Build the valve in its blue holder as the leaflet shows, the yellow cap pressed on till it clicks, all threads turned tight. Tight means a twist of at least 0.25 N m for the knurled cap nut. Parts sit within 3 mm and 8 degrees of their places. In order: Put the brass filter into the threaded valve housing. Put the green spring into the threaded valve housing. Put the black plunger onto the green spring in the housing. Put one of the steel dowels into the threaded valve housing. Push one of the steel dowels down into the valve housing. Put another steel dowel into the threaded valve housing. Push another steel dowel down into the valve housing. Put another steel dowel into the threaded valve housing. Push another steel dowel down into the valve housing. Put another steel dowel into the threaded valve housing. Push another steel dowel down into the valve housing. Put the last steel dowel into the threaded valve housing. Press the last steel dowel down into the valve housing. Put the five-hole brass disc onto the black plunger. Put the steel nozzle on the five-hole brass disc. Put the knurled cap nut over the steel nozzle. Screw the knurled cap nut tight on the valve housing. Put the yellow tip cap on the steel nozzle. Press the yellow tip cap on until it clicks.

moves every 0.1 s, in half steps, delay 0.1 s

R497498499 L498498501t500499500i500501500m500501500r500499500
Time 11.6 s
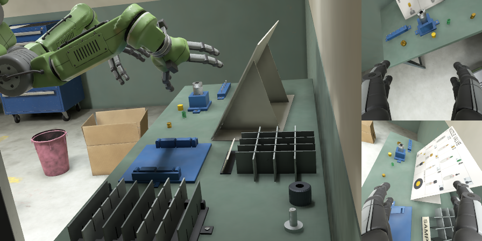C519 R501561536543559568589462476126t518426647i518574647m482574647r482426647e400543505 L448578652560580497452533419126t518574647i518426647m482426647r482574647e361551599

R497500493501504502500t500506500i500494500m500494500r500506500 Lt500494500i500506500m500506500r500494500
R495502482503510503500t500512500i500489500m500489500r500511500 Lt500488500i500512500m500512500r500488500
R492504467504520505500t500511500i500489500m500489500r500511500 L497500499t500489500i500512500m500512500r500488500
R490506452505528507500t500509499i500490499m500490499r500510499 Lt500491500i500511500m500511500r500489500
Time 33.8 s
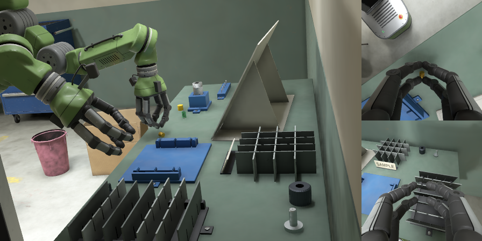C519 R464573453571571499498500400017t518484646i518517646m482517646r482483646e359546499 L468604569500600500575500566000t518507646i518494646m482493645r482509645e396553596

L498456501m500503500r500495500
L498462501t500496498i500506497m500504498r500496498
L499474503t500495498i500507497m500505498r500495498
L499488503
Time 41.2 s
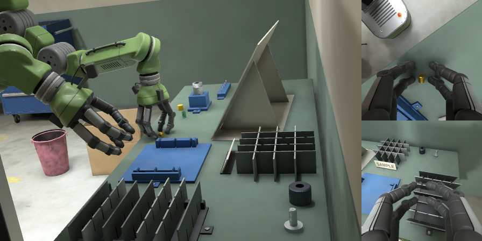C519 R463572453571571499498500400017t518484646i518517646m482517646r482483646e359546499 L469612568500600499576500565027t518522646i518479646m482479647r482521647e397553595

hold
L499502503
L499500503
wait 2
L496500501t500496500i500505500m500505500r500495500
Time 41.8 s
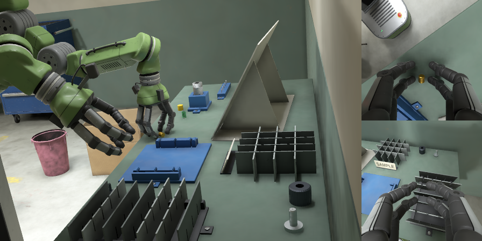C519 R464573453571571499498500400017t518484646i518517646m482517646r482483646e359546499 L469612568500600500576500565027t518522646i518479647m482479647r482521646e397553595

hold
Lt500496500i500505500m500505500r500495500
Lt500496500i500505500m500505500r500495500
Lt500496500i500505500m500505500r500495500
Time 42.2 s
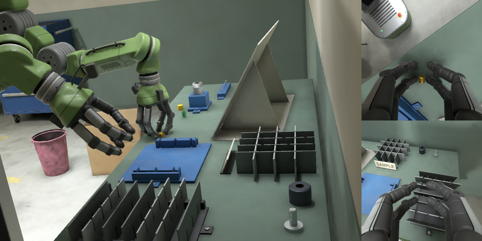C519 R463573453571571499498500400017t518484646i518517646m482517646r482483646e359546499 L469612568500600500576500565018t518517646i518483647m482484647r482516647e397553596

Lt500496500i500505500m500505500r500495500
Lt500496501i500505500m500502500r500495500
Lt500496501i500505500m500500499r500500499
Lt500496500i500505500m500500499r500500499
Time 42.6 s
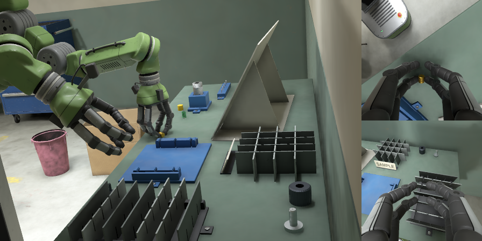C519 R464573453571571499498500400017t518484646i518517646m482517646r482483646e359546499 L469611568500600500576500565007t518512647i518489647m482486647r482513647e397553596

Lt500494500i500505500
Lt500494500i500505500
Lt500495500
Lt500498498i500505497m500505498r500495498
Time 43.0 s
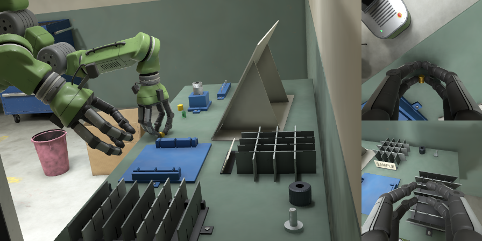C519 R464573453571571499498500400017t518484646i518517646m482517646r482483646e359546499 L469611568500600500576500565000t518507647i518493647m482485646r482514646e397553596

Lt500495496i500509495m500510496r500490496
L498502501500500500500i500510495
Lm500509497r500491497
Li500508496
hold
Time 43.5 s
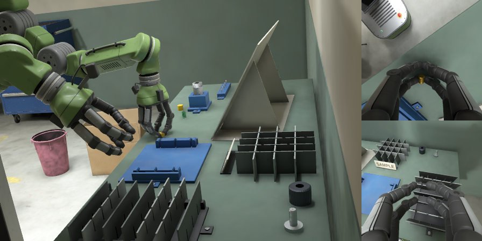C519 R464573453571571499498500400017t518484646i518517646m482517646r482483646e359546499 L469612568500600500576500565000t518507646i518495646m482487646r482512646e397553595

hold
L499496503
L499490503
L500486500t500498499i500503499m500503499r500496499
L500482500
L498478501t500499499i500502499
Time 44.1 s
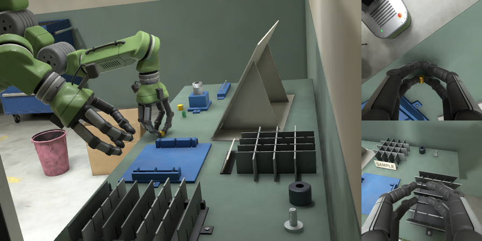C519 R464573453571571499498500400017t518484646i518517646m482517646r482483646e359546499 L469610568500600500576500565000t518507646i518495646m482487646r482513646e397553596

L498478501m500504499
L498484501
hold
hold
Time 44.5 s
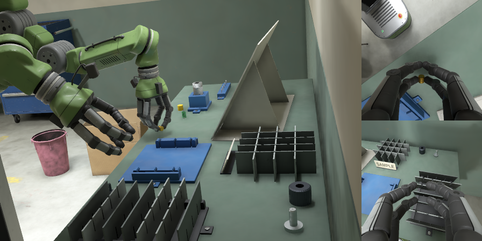C519 R464573453571571499498500400017t518484646i518517646m482517646r482483646e359546499 L469606568500600500576500565000t518508646i518495646m482486646r482513646e397552595

hold
L498482501t500497500i500503499
L498464501
L498454501
L498454501500494500500t500498499
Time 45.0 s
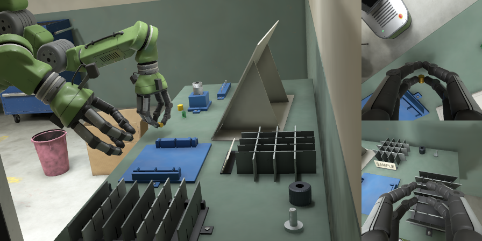C519 R464573453571571499498500400017t518484646i518517646m482517646r482483646e359546499 L469602568500600500576500565000t518507646i518494646m482486646r482513646e397550595

L499470503500458500500
L498490501501420502500
L498500501501402502500
L498500501500398500500
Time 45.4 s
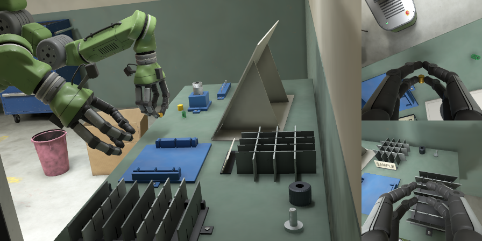C519 R463573453571571499498500400017t518484646i518517646m482517646r482483646e359546499 L469596568500600500552500585000t518507646i518494646m482486646r482513646e398547595

L498500501499400498500
L499498503500400500500
L499498503500400500500
L498500501499400498500e500492500
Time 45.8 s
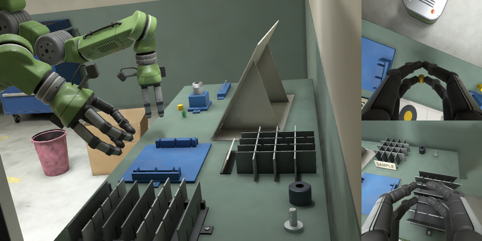C519 R464573453571571499498500400017t518484646i518517646m482517646r482483646e359546499 L469596568500600500478500598000t518507646i518494646m482486646r482513646e398543595

L498500501499400498500
L498498501500400500500
L497498503498400501500
L498498501497398499500
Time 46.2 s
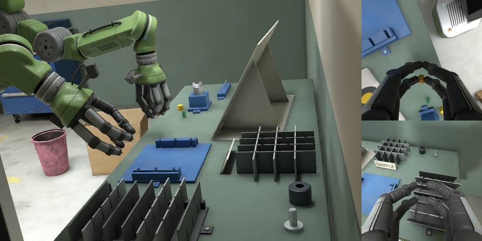C519 R464573453571571499498500400017t518484646i518517646m482517646r482483646e359546499 L469596568500600501417500556000t518507646i518494646m482486646r482513646e397541595

L498498501500400500500
L498500501500400500500e502492499
L498500501500400500500
L498498501500400500500
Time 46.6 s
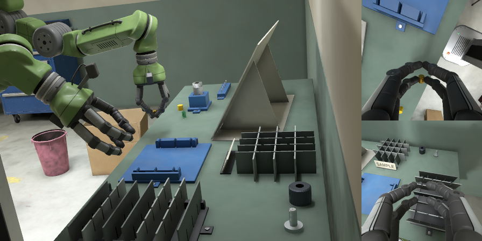C519 R464573453571571499498500400017t518484646i518517646m482517646r482483646e359546499 L469596568500600500402500482000t518507646i518494646m482486646r482513646e397538595

L498498501500400500500
L499500503499406498500
L499498503499442498500
L496498501500480500500
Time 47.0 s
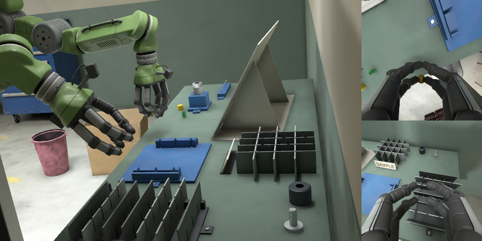C519 R464573453571571499498500400017t518484646i518517646m482517646r482483646e359546499 L469596568500600500440500420000t518507646i518494646m482486646r482513646e397534595

hold
hold
L503498501496502495500
L509500501491502488500
